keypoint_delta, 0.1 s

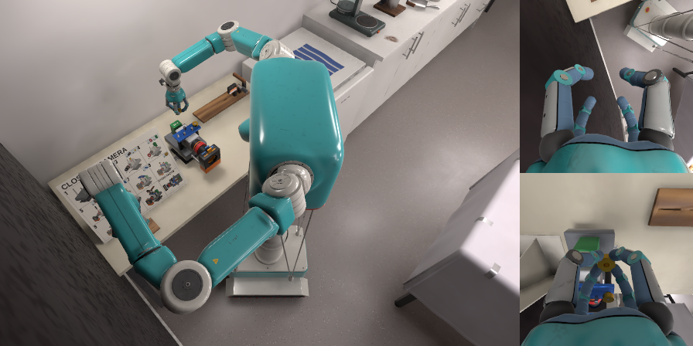R -324 1070 1060, -1 100 0, 100 1 3, 18, tips 0 -14 122, 14 0 123, 0 18 122, -17 0 122. L -310 803 372, 0 100 0, 28 0 96, 53, tips 0 33 123, 33 0 123, 0 -33 123, -33 0 123. Base. Camera 2064, 4 83 56, 100 -4 0

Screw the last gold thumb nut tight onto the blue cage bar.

R504474455517500496487499500t500514492i478500487m500479488r520500489 L500500500499500495501500504t500500500i500500500m500500500r500500500
